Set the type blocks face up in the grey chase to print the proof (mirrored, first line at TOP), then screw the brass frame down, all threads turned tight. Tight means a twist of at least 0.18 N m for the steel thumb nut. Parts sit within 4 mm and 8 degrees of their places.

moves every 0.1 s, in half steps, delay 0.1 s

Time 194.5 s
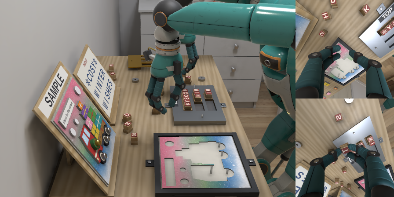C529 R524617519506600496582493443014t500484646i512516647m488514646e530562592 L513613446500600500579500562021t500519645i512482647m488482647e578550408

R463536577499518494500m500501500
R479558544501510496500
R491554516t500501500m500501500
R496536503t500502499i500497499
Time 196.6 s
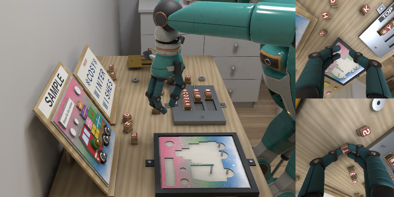C529 R520632527506600496577493437012t500485645i512516647m488513646e531570603 L513614446500600500579499562021t500519645i512482647m488482647e578550408

Rt500502499i500497499m500501500
Rt500501500i500499500m500501500
Rt500499500i500501500
Rt500498500i500502500m500502500
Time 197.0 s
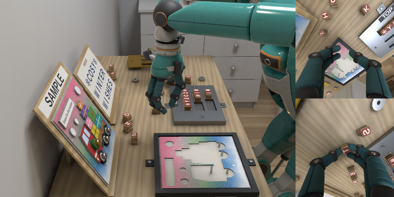C529 R520632527506600496577493437013t500484645i512517647m488513645e531570603 L513614446500600500579499562021t500519645i512482647m488482647e578550408

Rt500496500i500503500m500504501
Rt500495500i500504500m500505501
Rt500494500i500504500m500507501
Rm500506500
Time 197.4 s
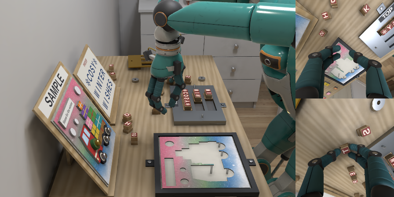C529 R520632527506600496577493437023t500479645i512521647m488517646e531570603 L513614446500600500579499562021t500519645i512482647m488482647e578550408

Rm500505500
hold
R500498500
R500484500
R502464498e499478496
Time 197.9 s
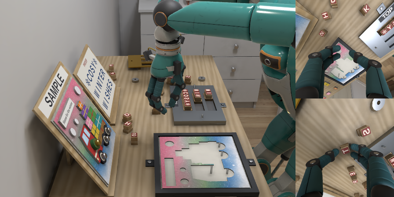C529 R520632527506600496577493437028t500477645i512522647m488522646e531570603 L513614446500600500579499562021t500519645i512482647m488482647e578550408

R513450480500494502500e497468482
R525446457500488502500
R538460425501480504500
R551488404505476503500
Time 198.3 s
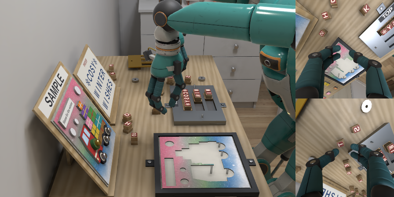C529 R525621518504600496583494444028t500477645i512522647m488522646e530564594 L513613446500600500579499562021t500519645i512482647m488482647e578551408

R555498395505474505500e488492393
R554500399503472506500e496492395
R548502415503476504500e503496408
R539502430500482502500
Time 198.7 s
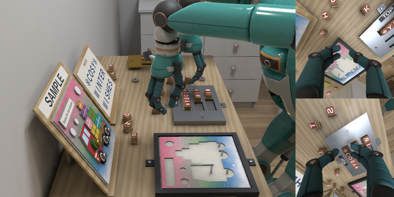C529 R535621499502600500591498459028t500477645i512522647m488522646e528563571 L513614446501600500579499562021t500519645i512482647m488482647e578551408

R526506453500488502500
R514508473500492502500
R506506489
hold
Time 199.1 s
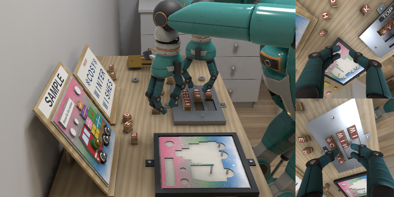C529 R540622490500600501594500467028t500477645i512522647m488522646e529563563 L513614446500600500579499562021t500519645i512482647m488482647e578551408

hold
hold
hold
R500516500t500502499i500497499m500499499
R500530500t500511496i500490497m500492498
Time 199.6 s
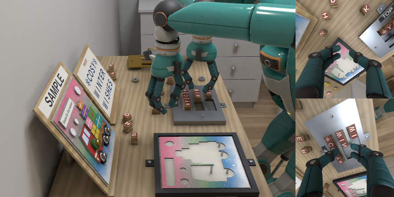C529 R540623490500600501594500467028t500477645i512522647m488522646e529564563 L513614446500600500579499562021t500519645i512482647m488482647e578551408

R500534500t500503499i500497499m500498500
R500528500t500511497i500491498m500491498
R500522500t500497502i500502501m500500501
R498514500t500503500i500497500m500496500
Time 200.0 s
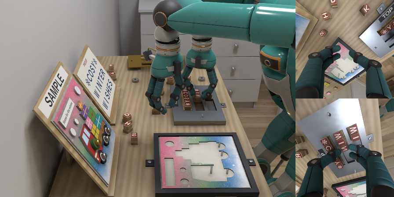C529 R540629490500600501594500467013t500485643i512515645m488516645e529568563 L513614446500600500579499562021t500519645i512482647m488482647e578551408

R500510500t500495503i500504502m500503502
Rt500496502
Rt500496502i500503501
Rt500496501
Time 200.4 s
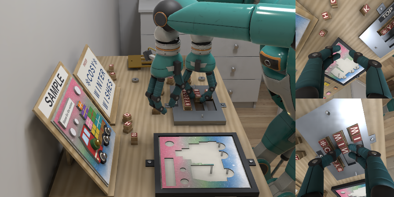C529 R540631490500600501594500467020t500481645i512518647m488518647e529568563 L513614446500600500579499562021t500519645i512482647m488482647e578551408

Rt500501501i500497500m500497500
Rt500505499i500495499m500496499
R496500501t500512496i500490497m500490497
R498492500t500518492i500487495m500487495
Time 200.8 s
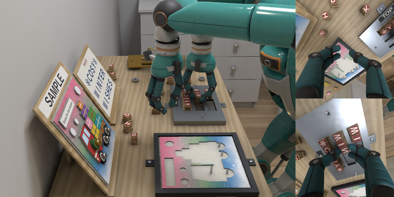C529 R540631490500600501594500467013t500485645i512516647m488514646e529568563 L513614446500600500579499562021t500519645i512482647m488482647e578551408

R500482500t500499501i500499500m500501501
R500478500i500498500
R500478500t500496502m500508503
R500478500i500497499m500504501
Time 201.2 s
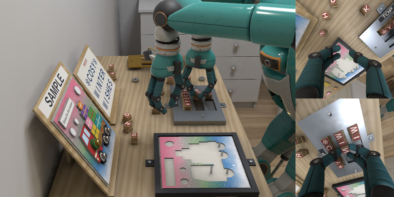C529 R540627490500600501594500467015t500483646i512516647m488514646e529566563 L513614446500600500579499562021t500519645i512482647m488482647e578551408

R500478500i500497499e502480502
R500482500
R500486500t500501499
R500492500i500497500
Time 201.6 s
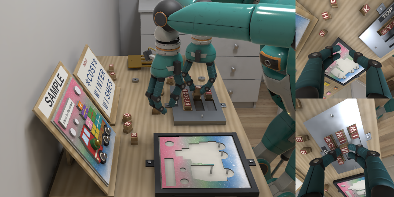C529 R539622490500600500594500467016t500482646i512515647m488515647e529563563 L513614446500600500579499562021t500519645i512482647m488482647e578551408

hold
Rt500502499
hold
Ri500498499
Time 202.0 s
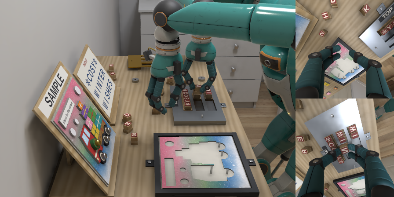C529 R539622490500600500594500467016t500483646i512515647m488515647e529563564 L513614446500600500579499562021t500519645i512482647m488482647e578551408

Rt500503499
hold
hold
R494484501500502500500
R482470503500506500500
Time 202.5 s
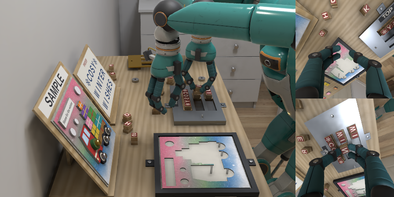C529 R539621490500600501594500466015t500483645i512516647m488515647e529563564 L513614446500600500579499562021t500519645i512482647m488482647e578551408

R453470512498518500500i500497499
R422480519496532499500t500503500i500497498
R399490525495542497500
R387498529497546494500e496506527
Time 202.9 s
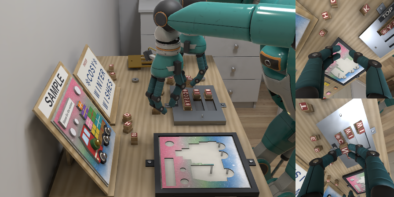C529 R527617493501600498587498451015t500483646i512516647m488515647e529562569 L513614446500600500579499562021t500519645i512482647m488482647e578551408

R383502530497546494500t500503499e499502516
R383502530497546496500i500496499
R391508527497544496500
R401520525499540496500
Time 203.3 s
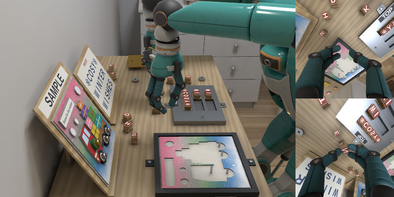C529 R502617499504600495565494424015t500484646i512516646m488515647e528564570 L513614446500600500579500562021t500519645i512482647m488482647e578550408

R436538515500526498500
R469554507500512500500i500495499
R490548502
R498532500
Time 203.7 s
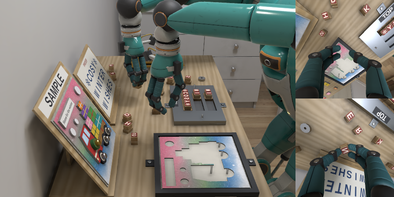C529 R490626502506600494551492414015t500484646i512516647m488515647e528570567 L513614446500600500579499562021t500519645i512482647m488482647e578551408

R500516500
hold
hold
Rt500502498
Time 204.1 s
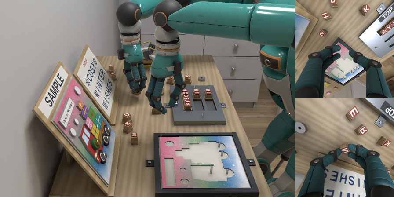C529 R490629502505600494551492414015t500484646i512516647m488515647e528571567 L513614446500600500579499562021t500519645i512482647m488482647e578550408

Ri500495498
hold
Rt500503499
Rt500501499i500497499m500499499
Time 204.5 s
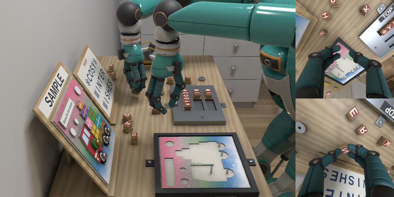C529 R490629502505600494551492414015t500483645i512515646m488515647e528571568 L513614446500600500579499562021t500519645i512482647m488482647e578551408

Rt500504499m500496499
R500504500t500507498i500494498m500494498
R500508500498502498500t500511496i500492497m500492497
Rt500509497m500494498
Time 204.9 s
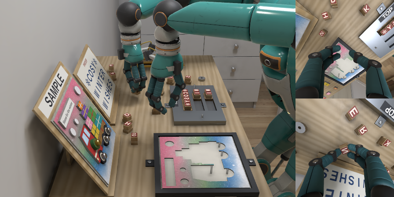C529 R490629502506600494551492414011t500485645i512515646m488510645e528571568 L513614446500600500579499562021t500519645i512482647m488482647e578551408

R500502500500500500500t500507498i500492498m500497500
Rt500504499i500493498m500501501
Rt500502499i500494498m500502501
Rt500501500i500495499
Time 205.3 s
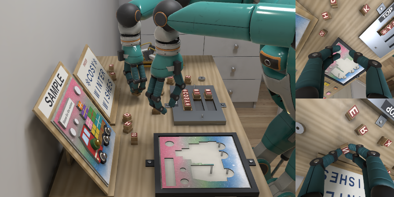C529 R490630502506600494551492414010t500486645i512516647m488508645e528572568 L513614446500600500579499562021t500519645i512482647m488482647e578551408

Rt500501500i500498500m500500499
Rt500500499i500501500m500500499
Rt500499500i500502500m500501500
Rt500497500i500504500m500503501
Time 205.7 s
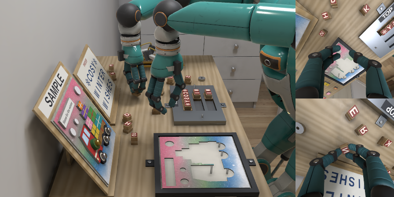C529 R490630502505600494551492414012t500484645i512518647m488509644e528572568 L513614446500600500579499562021t500519645i512482647m488482647e578551408

Rt500496500i500504500m500505501
Rt500494500i500505499m500511501
Ri500503499m500510501
Rm500508501
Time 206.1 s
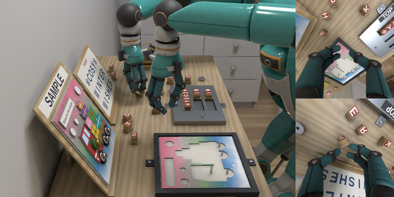C529 R490630502506600494551492414022t500479645i512522647m488516645e528572568 L513614446500600500579499562021t500519645i512482647m488482647e578551408

Rt500498500m500505501
R500496500
R502480502500502500500
R508464501498508500500e500474514
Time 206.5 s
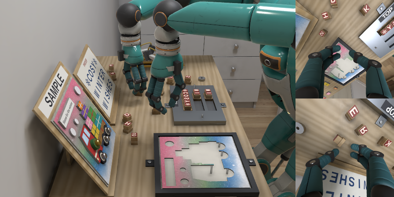C529 R490629502506600494551492414029t500477645i512523646m488522646e528571568 L513614446500600500579499562021t500519645i512482647m488482647e578551408

R531460501492528501500
R555464501488550502500
R571474502484566503500
R582490502482576499500
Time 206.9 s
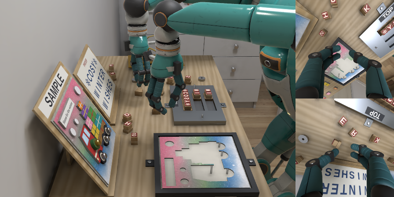C529 R500621502499599485520485403029t500477645i512523646m488522646e528565580 L513614446500600500579499562021t500519645i512482647m488482647e578551408

R585500502479578495500e508490570
R585498500476578492500e510486559
R585498502474578488500
R585502502471576487500
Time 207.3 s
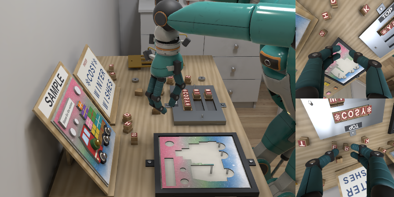C529 R518620502490595470463469412029t500477645i512523646m488522646e530563594 L513614446500600500579499562021t500519645i512482647m488482647e578551408

R583500500469574485500
R583498500469572483500
R575498501473562482500
R559500502477550484500
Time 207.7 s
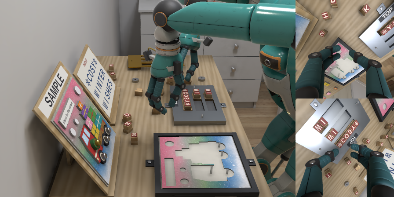C529 R535620502481589457423460450029t500477645i512523646m488522646e531565600 L513614446500600500579499562021t500519645i512482647m488482647e578551408

R543500501482536487500e501504504
R524500500488522490500
R512500500
hold
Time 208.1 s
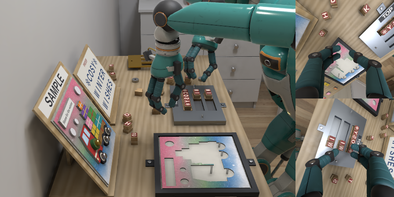C529 R542619502479586453413462470029t500477645i512523646m488522646e531565601 L513614446500600500579499562021t500519645i512482647m488482647e578551408

R500500500500500500500
hold
hold
R500510490
R499522480
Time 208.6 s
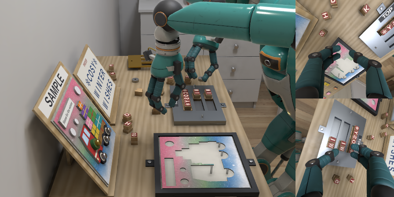C529 R542621501479586453413462470029t500477645i512523646m488522646e531566600 L513614446500600500579499562021t500519645i512482647m488482647e578551408

R497524480502500502500
R496520487
R496516490
R497514492
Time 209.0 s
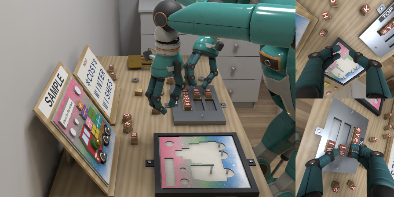C529 R541625498478586454413462469029t500477645i512523646m488522646e529569595 L513614446500600500579499562021t500519645i512482647m488482647e578551408

hold
hold
hold
Rt500504500i500495500m500496500
hold
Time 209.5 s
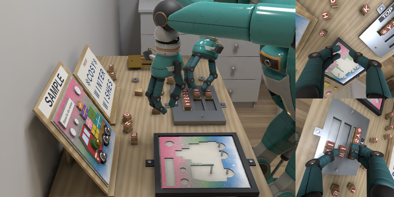C529 R541626497478586454413461469026t500478645i512521646m488521646e529570595 L513614446500600500579499562021t500519645i512482647m488482647e578551408

Rm500496500
Rt500504500i500495500m500496500
Rt500504500m500496500
Rt500502500i500498500m500498500
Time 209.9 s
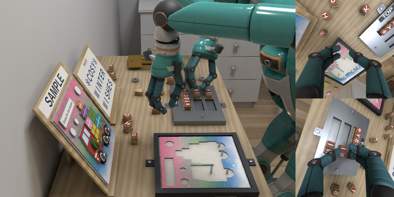C529 R541626497478586454413462469017t500482645i512516646m488517646e529570595 L513614446500600500579499562021t500519645i512482647m488482647e578551408

Rt500510496i500492497m500492497
Rt500502499i500498499m500498499
R500496500t500508497i500493498m500494498
R500488500t500498502i500501501m500501501
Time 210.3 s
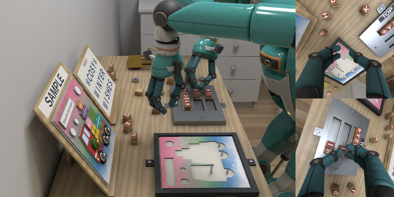C529 R541625497478586454413462469005t500489643i512511645m488511645e529570595 L513614446500600500579499562021t500519645i512482647m488482647e578551408

R500484500t500504499i500497499m500497499
R500482500t500495503i500504502m500504502
R500482500
R500480500
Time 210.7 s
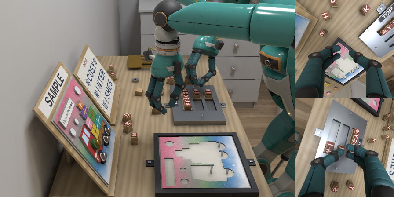C529 R541621497478586454413461469011t500486645i512513646m488514646e529568595 L513614446500600500579499562021t500519645i512482647m488482647e578551408

R500482500
R500484500i500501500
R500490500
hold
